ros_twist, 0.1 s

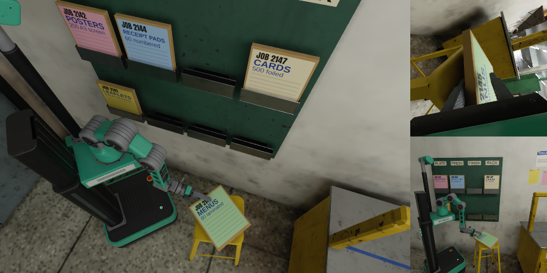R 430 -346 692, 68 -67 -30, 13 -29 95, 50. Camera 221 -720 2061, 24 47 -85, 90 -44 1

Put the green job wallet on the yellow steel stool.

twist: {linear: {x: 0.009, y: -0.011, z: -0.001}, angular: {x: 0.32, y: 0.24, z: -0.01}}
gripper: {position: 0.056}
